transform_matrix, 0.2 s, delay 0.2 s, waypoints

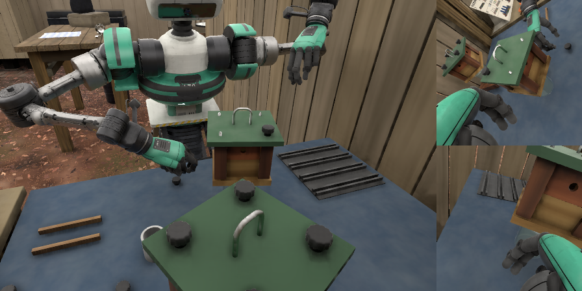R 384 -92 79, -31 19 -93, 33 94 9, 44, tips 15 17 124, 23 76 125, 7 76 125, -10 41 66, -21 39 60. L 357 278 295, 13 7 -99, -54 84 -1, 40, tips 15 -19 124, 24 -74 126, 6 -74 125, -10 -40 66, -21 -39 60. Base. Camera 994 -168 513, -82 26 -51, 30 95 0
right matrix: -0.893 0.329 -0.306 0.384 0.280 0.940 0.194 -0.092 0.351 0.088 -0.932 0.079; gripper: 0.044; thumb: 0.015 0.017 0.124; index: 0.023 0.076 0.125; middle: 0.007 0.076 0.125; ring: -0.010 0.041 0.066; little: -0.021 0.039 0.060
left matrix: -0.833 -0.539 0.125 0.357 -0.535 0.842 0.070 0.278 -0.143 -0.008 -0.990 0.295; gripper: 0.040; thumb: 0.015 -0.019 0.124; index: 0.024 -0.074 0.126; middle: 0.006 -0.074 0.125; ring: -0.010 -0.040 0.066; little: -0.021 -0.039 0.060
base: 0.000 0.000 0.000

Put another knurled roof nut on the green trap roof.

right matrix: -0.995 -0.055 -0.085 0.366 -0.058 0.998 0.033 -0.096 0.083 0.037 -0.996 0.076; thumb: 0.016 0.017 0.125; index: 0.023 0.077 0.125; ring: -0.010 0.040 0.065
left matrix: -0.831 -0.542 0.129 0.357 -0.537 0.840 0.069 0.278 -0.146 -0.012 -0.989 0.296; gripper: 0.041; thumb: 0.016 -0.019 0.124; middle: 0.006 -0.075 0.125
